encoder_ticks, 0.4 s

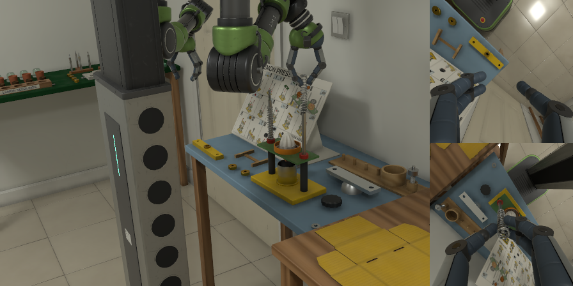R joints -39 -15 131 -36 -99 -124, 338 -92 355, -5 -1 -100, -87 50 4, 8, tips 0 -14 145, 12 12 147, -12 11 146. L joints 43 -20 121 -40 -96 -101, 222 448 280, 0 0 -100, -62 78 0, 49, tips 0 33 145, 12 -32 146, -12 -32 146. Torso joints 837. Base. Camera -492 -1212 732, 41 84 -37, 89 -46 -7
1609,1879,3535,1641,917,642,8,0,-14,145,12,12,147,-12,11,146,2534,1825,3426,1590,956,901,49,0,33,145,12,-32,146,-12,-32,146,837,0,0,2048

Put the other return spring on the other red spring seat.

1610,1874,3523,1643,931,651,0,0,0,139,12,-3,141,-12,2,143,2534,1825,3426,1590,956,901,49,0,33,146,12,-32,146,-12,-32,146,837,0,0,2048
